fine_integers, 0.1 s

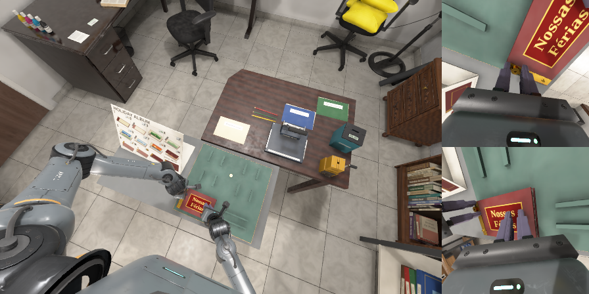R 210 94 53, 32 44 -84, -1 -88 -47, 13. L 243 238 49, 0 0 -100, -97 -23 0, 23. Base. Camera 212 20 979, 34 13 -93, 35 -94 0
21015,9379,5306,-26277,1225,-4208,1333,24319,23765,4916,-24657,19439,-41,2341,0,0,0

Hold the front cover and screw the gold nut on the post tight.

20936,9320,5019,-26293,1229,-4186,1377,24298,23802,4930,-28438,13291,-29,2891,-4,9,0
